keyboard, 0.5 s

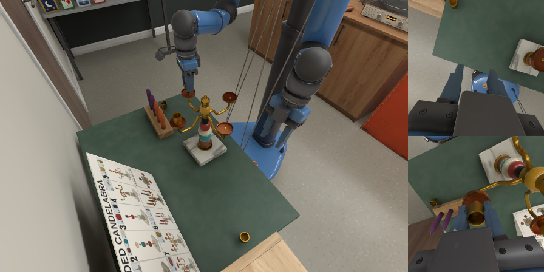R -58 505 667, 0 100 0, 35 0 -94, 29. L 204 487 399, -20 97 -17, -65 0 76, 43. Base. Camera 1519, 0 77 64, 100 0 0

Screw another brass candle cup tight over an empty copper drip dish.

R> f9 x10
